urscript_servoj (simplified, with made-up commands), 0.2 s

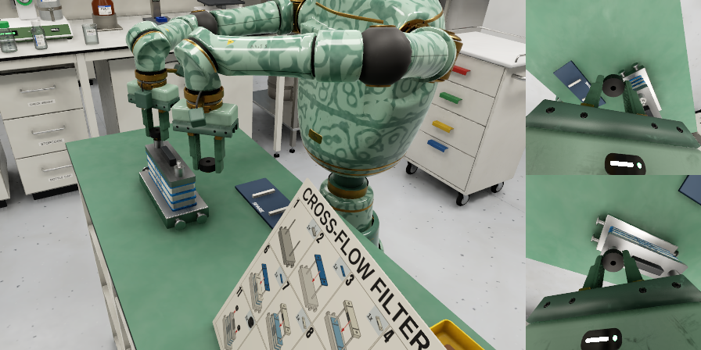R joints 90 11 -80 62 -139 118 156, 571 -66 145, 1 0 -100, -57 82 0, 32. L joints 109 30 -106 79 135 -102 125, 547 184 181, -1 1 -100, 72 -69 -2, 34. Torso joints 372. Base. Camera 819 850 591, -44 -74 -52, -87 49 3
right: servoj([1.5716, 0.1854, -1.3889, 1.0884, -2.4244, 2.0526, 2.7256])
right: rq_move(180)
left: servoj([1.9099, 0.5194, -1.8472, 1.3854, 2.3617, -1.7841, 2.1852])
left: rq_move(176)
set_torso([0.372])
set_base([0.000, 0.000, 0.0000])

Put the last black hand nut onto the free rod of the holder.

right: servoj([1.5531, 0.1891, -1.3641, 1.0896, -2.4420, 2.0619, 2.8259])
right: rq_move(145)
left: servoj([1.9092, 0.5179, -1.8471, 1.3834, 2.3617, -1.7845, 2.1841])
left: rq_move(200)
set_base([0.000, 0.000, -0.0003])
